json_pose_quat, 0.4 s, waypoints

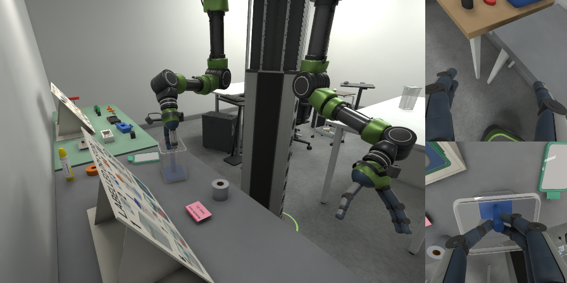R 431 -196 118, -2 -5 -100, -62 -79 5, 7, tips 0 -11 145, 12 14 146, -12 11 146. L 420 433 57, 68 15 -72, 36 -92 15, 126, tips 0 75 145, 12 -74 147, -12 -74 147. Base. Camera 989 316 457, -79 -48 -39, -51 86 -1
{"right": {"position": [0.431, -0.196, 0.118], "rotation": [0.025, 0.945, -0.326, -0.004], "gripper": 0.007, "thumb": [0.000, -0.011, 0.145], "index": [0.012, 0.014, 0.146], "middle": [-0.012, 0.011, 0.146]}, "left": {"position": [0.420, 0.433, 0.057], "rotation": [0.001, 0.905, 0.199, 0.375], "gripper": 0.126, "thumb": [0.000, 0.075, 0.145], "index": [0.012, -0.074, 0.147], "middle": [-0.012, -0.074, 0.147]}, "base": [0.000, 0.000, 0.000]}

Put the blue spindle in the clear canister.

{"right": {"position": [0.431, -0.196, 0.116], "rotation": [0.025, 0.945, -0.327, -0.002], "gripper": 0.000, "index": [0.012, 0.013, 0.146], "middle": [-0.012, 0.010, 0.146]}, "left": {"rotation": [0.001, 0.905, 0.199, 0.376]}}
